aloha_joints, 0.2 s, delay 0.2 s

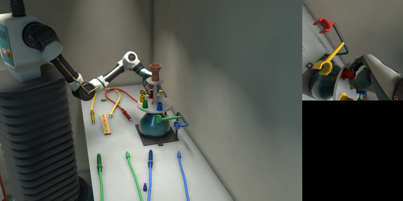R joints 22 9 89 -33 -87 11, 485 -420 219, -27 -47 -84, 87 -49 0, 15, tips 10 30 124, 23 61 124, 6 60 124, -10 40 63, -21 39 57. Torso joints 432. Base. Camera -596 -1495 922, 63 63 -44, 71 -70 1
[0.385, 0.165, 1.558, -0.568, -1.522, 0.190, 0.16, 0.010, 0.030, 0.124, 0.023, 0.061, 0.124, 0.006, 0.060, 0.124, -0.010, 0.040, 0.063, -0.021, 0.039, 0.057, 0.432, 0.000, 0.000, 0.000]

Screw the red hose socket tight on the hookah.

[0.716, 0.132, 0.992, -0.742, -1.837, 0.802, 0.00, 0.023, 0.066, 0.108, 0.021, 0.046, 0.119, 0.005, 0.046, 0.118, -0.010, 0.040, 0.059, -0.021, 0.039, 0.054, 0.432, 0.000, 0.000, 0.000]
